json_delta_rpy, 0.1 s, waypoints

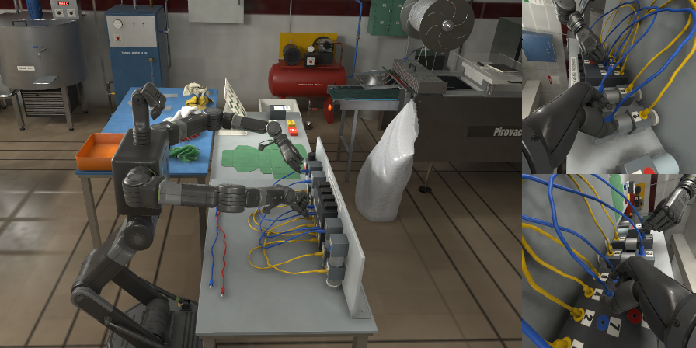R 658 17 109, 66 0 -75, 1 100 1, 13, tips 15 27 124, 15 66 125, 6 44 74, -10 40 66, -21 39 59. L 656 282 178, 65 -1 -76, 0 100 -1, 12, tips 15 -28 125, 16 -66 126, 6 -44 74, -10 -40 66, -21 -39 60. Base. Camera 359 -1601 1181, 5 88 -48, 100 -5 3

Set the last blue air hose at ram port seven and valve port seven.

{"right": {"position": {"x": -20.5, "y": -9.0, "z": 20.0}, "grip": 0.14, "thumb": {"thumb_x": -0.1, "thumb_y": -0.2, "thumb_z": 0.1}, "index": {"index_x": -0.1, "index_y": -0.6, "index_z": 0.0}, "middle": {"middle_x": -0.1, "middle_y": 0.0, "middle_z": -0.1}, "ring": {"ring_x": -0.1, "ring_y": -0.3, "ring_z": 0.1}, "little": {"little_x": 0.0, "little_y": 0.4, "little_z": -0.3}}, "left": {"position": {"x": -20.0, "y": 1.0, "z": 20.0}, "rotation": {"roll": 0.3, "pitch": -0.4, "yaw": -0.3}, "thumb": {"thumb_x": -0.1, "thumb_y": 0.8, "thumb_z": 0.0}, "index": {"index_x": -0.1, "index_y": 0.3, "index_z": 0.0}, "middle": {"middle_x": -0.1, "middle_y": 0.9, "middle_z": -0.3}, "ring": {"ring_x": 0.0, "ring_y": -0.2, "ring_z": 0.0}, "little": {"little_x": 0.2, "little_y": 0.0, "little_z": 0.1}}, "base": {"forward": -0.1, "left": 0.0, "turn_left": 0.0}}
